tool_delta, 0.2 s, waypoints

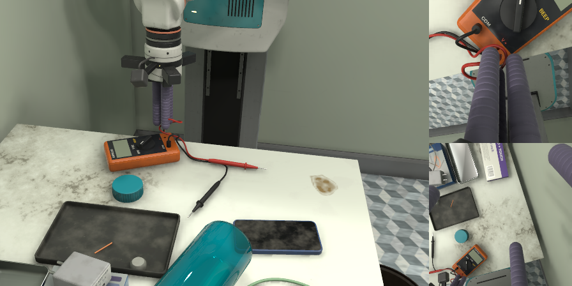R -359 171 656, -16 81 -56, -91 -34 -24, 116. L -75 515 818, 0 99 -12, -98 2 18, 10. Camera 579, 3 57 82, 100 -5 0

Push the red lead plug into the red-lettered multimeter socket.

R500500500500500500500 L500499500499500500490
